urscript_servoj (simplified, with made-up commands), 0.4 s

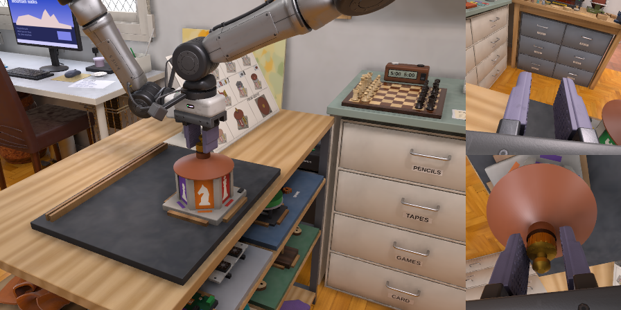R joints 61 -9 -120 84 61 -65 -75, 296 132 164, 0 0 -100, -4 100 0, 34. L joints 52 42 -124 67 -131 -66 11, 443 228 186, 37 -93 0, -93 -37 0, 26. Torso joints 672. Base. Camera -287 -407 513, 71 56 -43, 61 -79 -2
right: servoj([1.0641, -0.1509, -2.0949, 1.4627, 1.0640, -1.1366, -1.3123])
right: rq_move(164)
left: servoj([0.9039, 0.7264, -2.1662, 1.1702, -2.2938, -1.1563, 0.1898])
left: rq_move(185)
set_torso([0.672])
set_base([0.000, 0.000, 0.0000])

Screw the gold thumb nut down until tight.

right: servoj([1.0888, -0.1621, -2.1218, 1.4690, 1.0850, -1.1115, -1.6437])
right: rq_move(194)
left: servoj([0.9063, 0.7295, -2.1668, 1.1753, -2.2943, -1.1543, 0.1892])
set_torso([0.671])
set_base([0.000, 0.000, 0.0001])
